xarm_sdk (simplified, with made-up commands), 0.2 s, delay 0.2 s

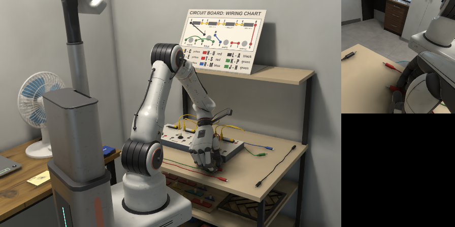R 450 40 753, 14 -33 -93, -91 -42 1, 2, tips 24 49 154, 26 84 156, 9 61 105, -14 57 93, -30 55 84. Camera -537 -967 1519, 56 75 -34, 79 -61 -5
arm.set_servo_cartesian([450.0, 40.2, 752.9, 179.6, -21.0, -65.3])
arm.set_gripper_position(13)
arm.move_thumb(24.4, 48.9, 153.9)
arm.move_index(25.5, 83.5, 156.0)
arm.move_middle(8.8, 61.2, 104.5)
arm.move_ring(-13.7, 57.1, 92.9)
arm.move_little(-29.8, 55.2, 84.0)

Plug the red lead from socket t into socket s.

arm.set_servo_cartesian([449.9, 39.9, 743.7, 180.0, -21.1, -65.4])
arm.set_gripper_position(4)
arm.move_thumb(25.0, 51.7, 154.1)
arm.move_index(26.0, 82.6, 156.9)
arm.move_middle(8.9, 61.5, 105.9)
arm.move_ring(-13.7, 57.1, 94.3)
arm.move_little(-29.9, 55.3, 84.8)
